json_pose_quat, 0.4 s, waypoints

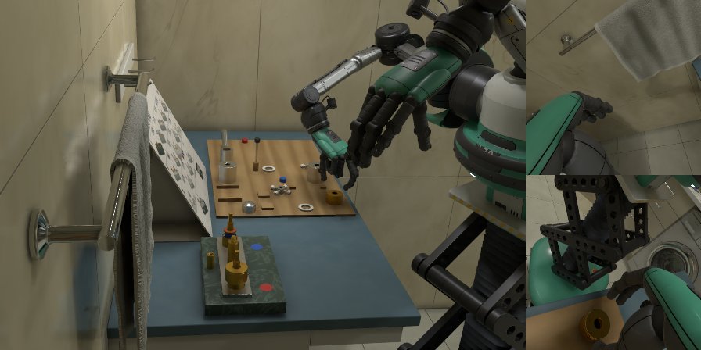R 236 -359 70, 0 0 -100, -41 91 0, 56, tips 15 11 124, 24 82 125, 7 82 125, -10 40 66, -21 39 59. L 560 206 402, 0 0 -100, -100 0 0, 96, tips 15 12 123, 21 -106 124, 4 -106 125, -13 -107 122, -28 -104 102. Base. Camera 1053 780 669, -43 -81 -39, -89 45 5
{"right": {"position": [0.236, -0.359, 0.070], "rotation": [0.001, 0.211, -0.977, -0.002], "gripper": 0.056, "thumb": [0.015, 0.011, 0.124], "index": [0.024, 0.082, 0.125], "middle": [0.007, 0.082, 0.125], "ring": [-0.010, 0.040, 0.066], "little": [-0.021, 0.039, 0.059]}, "left": {"position": [0.560, 0.206, 0.402], "rotation": [0.001, 0.707, -0.707, -0.002], "gripper": 0.096, "thumb": [0.015, 0.012, 0.123], "index": [0.021, -0.106, 0.124], "middle": [0.004, -0.106, 0.125], "ring": [-0.013, -0.107, 0.122], "little": [-0.028, -0.104, 0.102]}, "base": [0.000, 0.000, 0.000]}

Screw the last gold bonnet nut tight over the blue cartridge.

{"right": {"position": [0.237, -0.360, 0.030], "rotation": [0.001, 0.215, -0.977, -0.002], "gripper": 0.055, "little": [-0.021, 0.039, 0.060]}}
